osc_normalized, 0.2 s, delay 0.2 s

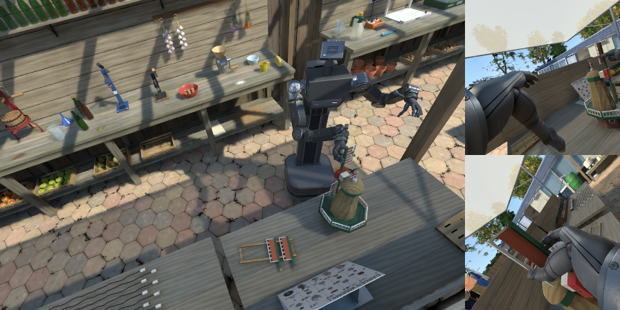R 687 -39 472, 92 37 7, 38 -92 -7, 49, tips 13 7 105, 20 69 105, 6 69 105, -9 36 47, -19 35 43. L 381 373 432, 60 -45 -66, -76 -7 -64, 81, tips 13 24 95, 18 -103 96, 4 -104 97, -11 -104 94, -24 -101 75. Base. Camera 1471 -458 1408, -67 -12 -73, -3 99 -14

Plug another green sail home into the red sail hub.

[-0.004, 0.001, -0.030, 0.000, 0.000, 0.000, 0.14, 0.000, 0.000, 0.000, 0.000, 0.000, 0.000, 0.000, 0.000, 0.000, 0.000, 0.000, 0.000, 0.000, 0.000, 0.000, 0.000, 0.000, 0.000, 0.000, 0.000, 0.000, -1.00, 0.000, 0.000, 0.000, 0.000, 0.000, 0.000, 0.000, 0.000, 0.000, 0.000, 0.000, 0.000, 0.000, 0.000, 0.000, 0.000, 0.000, 0.000]
